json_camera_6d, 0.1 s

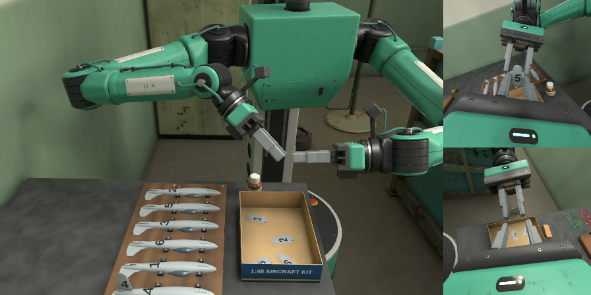R 117 12 774, 66 74 -11, -23 5 -97, 39. L 156 20 769, -98 3 20, 20 -5 98, 26. Camera 589, 0 -86 -51
{"right": {"position": [0.117, 0.012, 0.774], "rotation": [0.713, -0.671, -0.202, -0.226, 0.054, -0.973], "gripper": 0.039}, "left": {"position": [0.156, 0.020, 0.769], "rotation": [-0.042, -0.998, -0.046, 0.199, -0.054, 0.978], "gripper": 0.026}}

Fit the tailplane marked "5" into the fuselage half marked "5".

{"right": {"position": [0.116, 0.002, 0.768], "rotation": [0.763, -0.616, -0.197, -0.170, 0.102, -0.980], "gripper": 0.039}, "left": {"position": [0.153, 0.020, 0.768], "rotation": [-0.195, -0.978, -0.078, 0.147, -0.108, 0.983], "gripper": 0.024}}
